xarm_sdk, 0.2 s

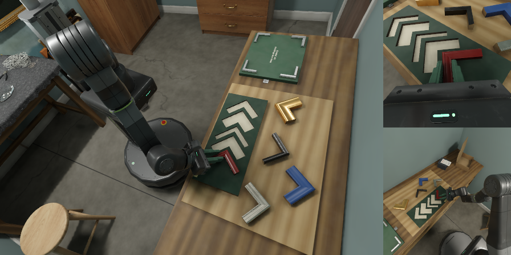R 631 -78 893, 47 63 -62, 80 -60 0, 20. Base. Camera 834 -325 1599, -42 36 -83, 83 53 -19
arm.set_servo_cartesian([630.8, -77.9, 892.7, -179.6, -52.0, 53.1])
arm.set_gripper_position(151)
base.move(0.0, 0.0, 0.0)

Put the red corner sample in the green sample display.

arm.set_servo_cartesian([630.9, -77.9, 892.7, -179.6, -52.0, 53.1])
arm.set_gripper_position(452)
base.move(0.0, -0.1, 0.0)
